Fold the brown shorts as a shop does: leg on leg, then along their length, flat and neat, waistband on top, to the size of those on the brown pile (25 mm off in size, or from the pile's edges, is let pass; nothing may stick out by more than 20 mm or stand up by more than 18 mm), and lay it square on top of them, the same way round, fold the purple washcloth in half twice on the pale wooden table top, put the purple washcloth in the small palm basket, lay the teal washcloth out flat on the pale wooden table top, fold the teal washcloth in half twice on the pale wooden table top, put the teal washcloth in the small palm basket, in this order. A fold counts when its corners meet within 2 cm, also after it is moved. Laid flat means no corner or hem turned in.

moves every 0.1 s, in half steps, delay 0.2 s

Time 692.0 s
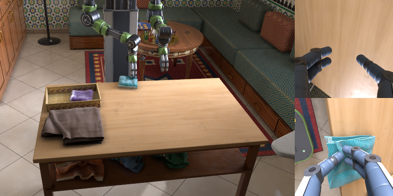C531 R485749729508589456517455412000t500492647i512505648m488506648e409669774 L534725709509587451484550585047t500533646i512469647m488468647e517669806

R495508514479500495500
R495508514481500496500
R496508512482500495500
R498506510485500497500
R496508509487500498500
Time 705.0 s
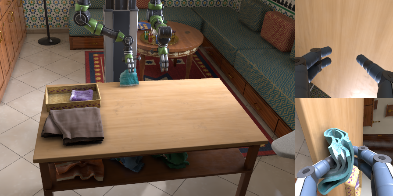C531 R481742729517541411508409460011t500487644i512515646m488515646e396668774 L534725709509587451484550585047t500533646i512469647m488468647e517669806

R501446467518500503500
R499446463519500504500
R499446460519500504500
R496446461519500504500
R493448461519500504500
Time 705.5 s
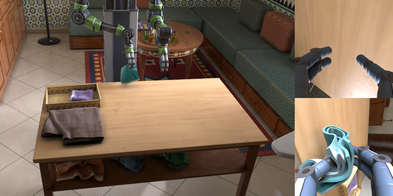C531 R482731722516554417510416447011t500487644i512515646m488515646e393667777 L534725709509587451484550585047t500533646i512469647m488468647e517669806

R490450461518500505500
R485456462517500504500
R480462462517502504500
R476470464518502503500
R474476464517502504500
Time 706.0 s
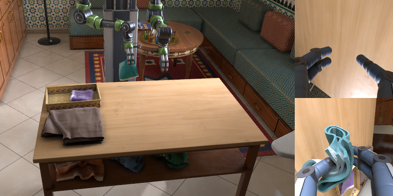C531 R479718712514567427513426434011t500487645i512515646m488514646e397668780 L534725709509587451484550585047t500533646i512469647m488468647e517669806

R473480466515500503500
R475484470512500504500
R478486472510500502500
R479490478510500502500
R486494485
